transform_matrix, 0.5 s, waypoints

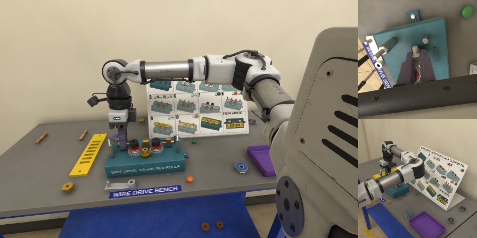R 626 315 80, -9 7 -99, 100 1 -9, 11. Base. Camera 143 184 412, 88 -9 -47, -11 -99 -1
matrix: 0.000 0.996 -0.091 0.626 0.998 0.006 0.068 0.315 0.068 -0.091 -0.993 0.080; gripper: 0.011
base: 0.000 0.000 0.000

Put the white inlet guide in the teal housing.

matrix: -0.003 1.000 0.002 0.624 1.000 0.003 0.000 0.317 0.000 0.002 -1.000 0.072; gripper: 0.000
base: 0.000 0.000 -0.001
